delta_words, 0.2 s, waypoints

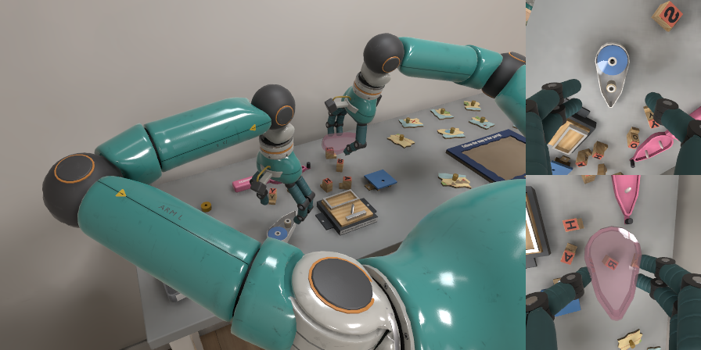R 161 465 715, -21 95 23, -33 -29 89, 43, tips 0 -30 145, 12 32 146, -12 29 147. L 10 500 533, 4 100 7, -83 0 56, 68, tips 0 43 145, 12 -42 147, -12 -42 147. Base. Camera 573, -4 62 79, 100 6 0

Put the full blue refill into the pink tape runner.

R right 0 close 15t500537484i500469490m500469488 L left 1 down 7 near 1 tipaway 0 close 8t500496500i500505500m500504500 B500500500
